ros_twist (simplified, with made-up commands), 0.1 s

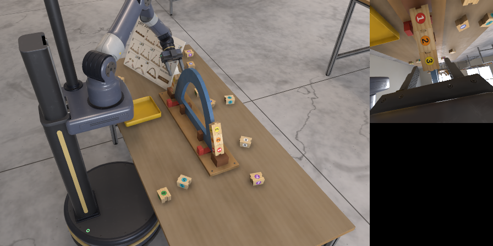R 468 158 197, 1 -79 -61, 100 7 -7, 66. Base. Camera -76 -1231 1170, 29 68 -67, 92 -39 1

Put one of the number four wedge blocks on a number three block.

twist: {linear: {x: 0.051, y: 0.031, z: 0.091}, angular: {x: 0.35, y: 1.03, z: 0.91}}
gripper: {position: 0.066}
cmd_vel: {linear: {x: 0.000, y: 0.000}, angular: {z: 0.00}}
